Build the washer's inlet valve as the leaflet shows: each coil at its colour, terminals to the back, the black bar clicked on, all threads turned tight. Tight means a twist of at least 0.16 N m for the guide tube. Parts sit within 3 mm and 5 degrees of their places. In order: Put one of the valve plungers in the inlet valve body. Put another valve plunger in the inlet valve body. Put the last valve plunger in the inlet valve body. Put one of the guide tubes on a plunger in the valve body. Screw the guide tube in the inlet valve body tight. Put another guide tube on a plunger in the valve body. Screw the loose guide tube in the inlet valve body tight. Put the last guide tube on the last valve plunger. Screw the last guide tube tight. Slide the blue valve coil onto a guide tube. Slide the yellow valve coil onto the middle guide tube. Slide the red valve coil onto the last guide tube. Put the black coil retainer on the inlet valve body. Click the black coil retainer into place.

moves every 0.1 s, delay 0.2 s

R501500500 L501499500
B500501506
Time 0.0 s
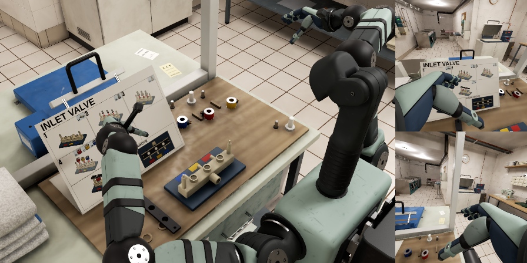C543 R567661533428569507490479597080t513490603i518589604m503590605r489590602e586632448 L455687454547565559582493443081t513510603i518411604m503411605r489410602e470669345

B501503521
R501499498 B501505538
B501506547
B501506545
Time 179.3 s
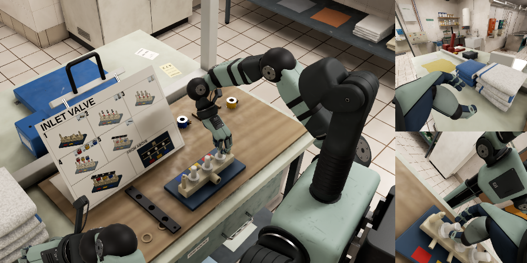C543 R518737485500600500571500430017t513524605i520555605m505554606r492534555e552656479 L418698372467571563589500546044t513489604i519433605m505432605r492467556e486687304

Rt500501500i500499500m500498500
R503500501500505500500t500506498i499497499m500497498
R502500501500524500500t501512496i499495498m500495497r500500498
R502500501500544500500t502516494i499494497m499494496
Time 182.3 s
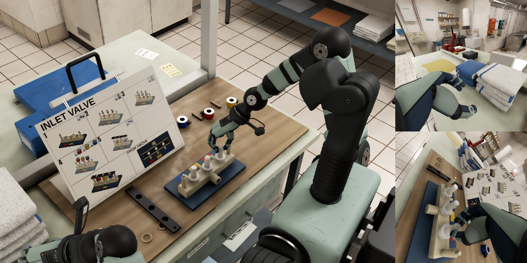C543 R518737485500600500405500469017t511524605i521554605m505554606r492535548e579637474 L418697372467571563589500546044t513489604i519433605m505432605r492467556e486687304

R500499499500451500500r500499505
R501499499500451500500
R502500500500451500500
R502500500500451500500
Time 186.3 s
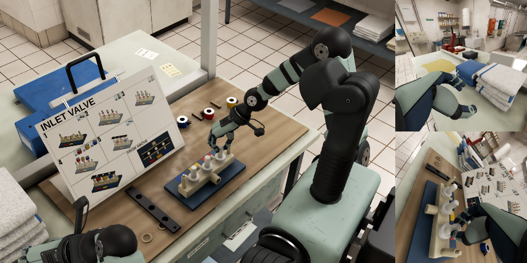C543 R518737485500600500404500474015t510525604i520552605m505554605r491535548e579637473 L418697372467571563589500546044t513489604i519433605m505432605r492467556e486687304

R501500500500458500500t502498500i500503500r500499505
R501500500500458500500r500499505
R501499500500457500500t501499500i500501500m500501500
R501500500500459500500t501495500i500504500m500504500
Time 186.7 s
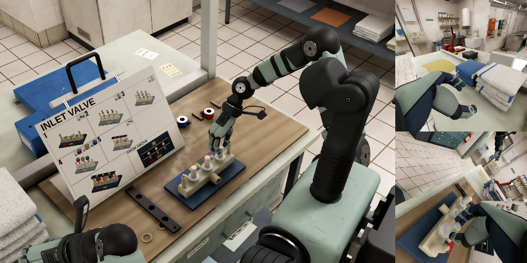C543 R518737485500600500433500426024t511521604i520557605m505558605r491534552e575642480 L418698372467571563589500546044t513489604i519433605m505432605r492467556e486687304

R502502500500461499500t500492500i500508500m500508500
R502502499500461499500t500491500i500509500m500509500
R501502499500461500500r501500501
R501503500500461500500
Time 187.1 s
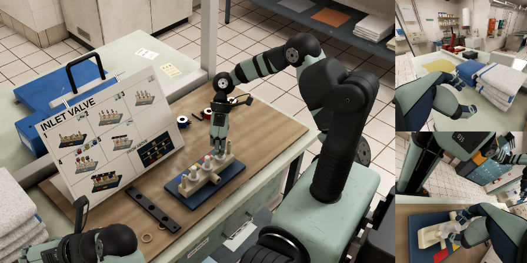C543 R518738485500600500489500401031t513517604i520562606m505562605r491534555e566649484 L418698372467571563589500546044t513489604i519433605m505432605r492467556e486687304

R502504500500462500500
R502506500500462500500
R501508500500461500500
R501509499501461500500
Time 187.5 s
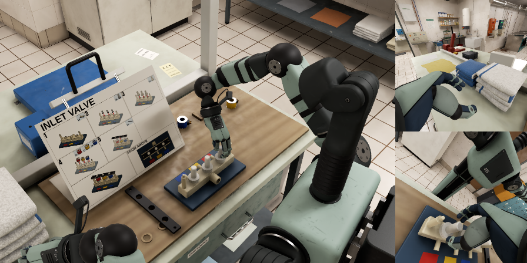C543 R518739485500600500553500415044t512511604i520568605m505568605r492534556e552657480 L418698372467571563589500546044t513489604i519433605m505432605r492467556e486687304

R502509499501464500500
R502509499500478500500
R502508500500492500500
R502508501
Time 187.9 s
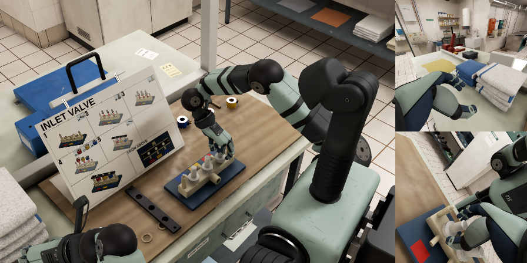C543 R518743485500600500587500451044t512511604i520568605m505568605r492534556e542660469 L418698372467571563589500546044t513489604i519433605m505432605r492467556e486687304

R502507501
R502505500
hold
R501501500
